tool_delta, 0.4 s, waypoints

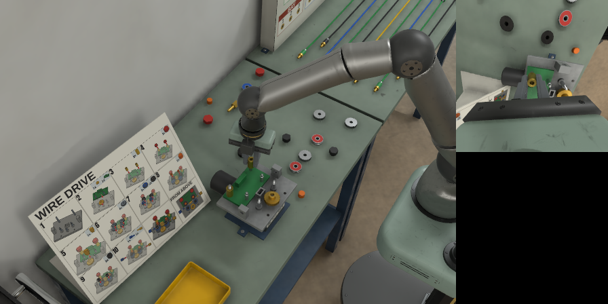R 51 1113 872, 0 100 0, 94 0 -35, 17. Base. Camera 1249, -1 78 63, 100 1 0

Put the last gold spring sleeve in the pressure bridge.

R500500509500500501483 B500500500
